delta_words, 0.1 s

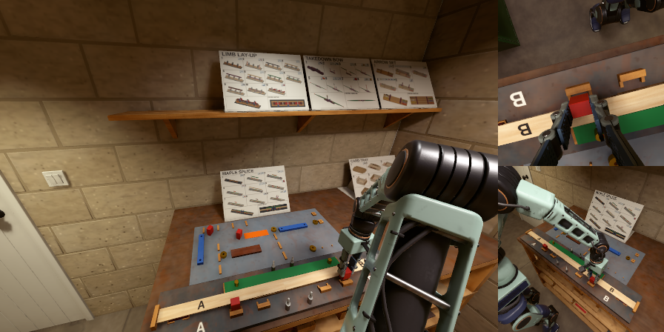R 373 613 432, -1 100 -1, -97 -1 -23, 29. Base. Camera 691, 0 39 92, 100 0 0

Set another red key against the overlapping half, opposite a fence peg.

R down 10 tipaway 0 close 11 B500500500
